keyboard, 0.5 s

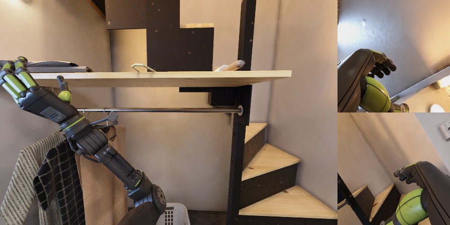R 435 73 16, -21 8 97, 88 -42 22, 96, tips 15 -12 123, 21 106 124, 4 106 125, -13 107 122, -28 104 102. L -327 -66 318, -45 -81 38, 24 30 92, 66, tips 15 -7 124, 21 -87 125, 4 -88 125, -12 -88 122, -28 -90 109. Camera 1467, 0 12 99, 100 0 0

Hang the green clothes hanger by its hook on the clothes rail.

L> d58 f26 w1 i2 q17 j10 x1
